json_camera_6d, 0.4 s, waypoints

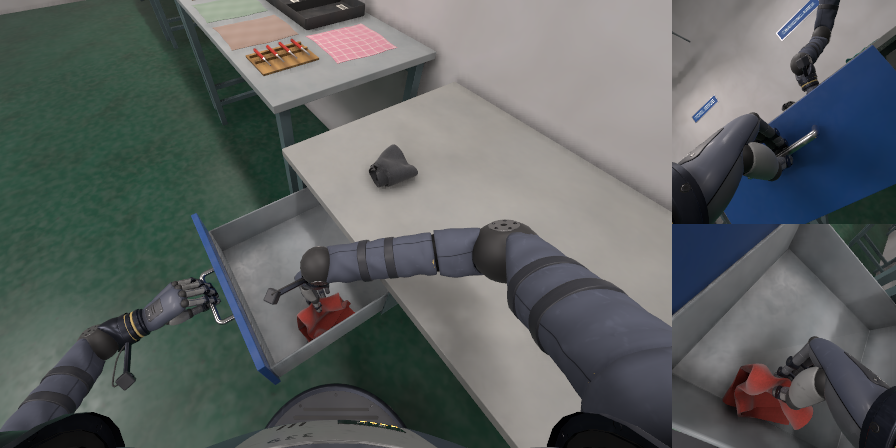R -55 200 736, 21 80 55, -49 -40 77, 4, tips 13 29 125, 22 49 125, 3 49 127, -13 47 122, -28 49 110. L -289 184 687, 65 4 76, -54 73 42, 0, tips 14 -41 124, 19 -53 124, 3 -52 125, -13 -55 121, -28 -56 109. Base. Head 0 54. Camera 1371, 0 -59 -81
{"right": {"position": [-0.055, 0.200, 0.736], "rotation": [-0.843, 0.438, -0.312, -0.494, -0.401, 0.771], "gripper": 0.004, "thumb": [0.013, 0.029, 0.125], "index": [0.022, 0.049, 0.125], "middle": [0.003, 0.049, 0.127], "ring": [-0.013, 0.047, 0.122], "little": [-0.028, 0.049, 0.110]}, "left": {"position": [-0.289, 0.184, 0.687], "rotation": [0.535, 0.687, -0.492, -0.542, 0.725, 0.424], "gripper": 0.000, "thumb": [0.014, -0.041, 0.124], "index": [0.019, -0.053, 0.124], "middle": [0.003, -0.052, 0.125], "ring": [-0.013, -0.055, 0.121], "little": [-0.028, -0.056, 0.109]}, "base": [0.000, 0.000, 0.000], "head": [-0.001, 0.944]}

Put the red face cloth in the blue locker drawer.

{"right": {"position": [-0.057, 0.199, 0.739], "rotation": [-0.844, 0.437, -0.312, -0.494, -0.403, 0.770], "gripper": 0.000, "thumb": [0.017, 0.053, 0.118], "index": [0.020, 0.038, 0.121], "middle": [0.004, 0.042, 0.123], "ring": [-0.013, 0.047, 0.121], "little": [-0.028, 0.050, 0.109]}, "left": {"position": [-0.289, 0.183, 0.684], "rotation": [0.536, 0.681, -0.499, -0.538, 0.731, 0.419], "gripper": 0.000, "thumb": [0.020, -0.078, 0.102], "index": [0.020, -0.035, 0.116], "middle": [0.004, -0.051, 0.124], "ring": [-0.012, -0.050, 0.119], "little": [-0.027, -0.051, 0.107]}, "base": [0.000, 0.000, 0.000], "head": [-0.001, 0.942]}
